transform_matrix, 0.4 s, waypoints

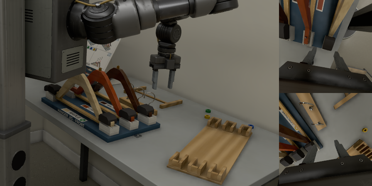R 400 -361 963, 0 0 -100, 74 -67 0, 58. L 313 79 941, 1 0 -100, -93 37 -1, 58. Base. Camera -892 -789 1359, 88 36 -30, 40 -91 9
right matrix: 0.669 0.743 -0.001 0.400 0.743 -0.669 0.001 -0.361 0.000 -0.001 -1.000 0.963; gripper: 0.058
left matrix: -0.373 -0.928 0.008 0.313 -0.928 0.373 0.001 0.079 -0.003 -0.007 -1.000 0.941; gripper: 0.058
base: 0.000 0.000 0.000

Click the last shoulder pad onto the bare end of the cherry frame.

right matrix: 0.669 0.743 -0.001 0.401 0.743 -0.669 0.000 -0.360 -0.001 -0.001 -1.000 0.963
left matrix: -0.217 -0.976 -0.001 0.411 -0.976 0.217 0.002 0.167 -0.002 0.001 -1.000 0.935
